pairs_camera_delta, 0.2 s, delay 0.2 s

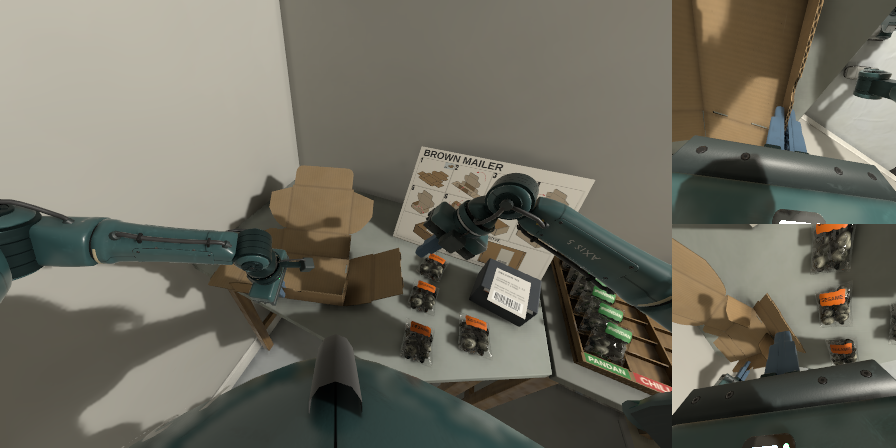R 200 62 517, -38 51 77, 77 63 -4, 0. L -138 169 564, 4 59 80, -14 80 -58, 3. Base. Head 0 43. Camera 561, 0 -73 -68

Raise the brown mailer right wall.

R: position x=+54 y=-9 z=-12 rotation rx=-8.3 ry=+10.8 rz=+11.9 | L: position x=+77 y=+4 z=-3 rotation rx=+7.1 ry=-4.2 rz=-4.5 grip=-3 | base forward=+0 left=+0 turn_left=+0.0
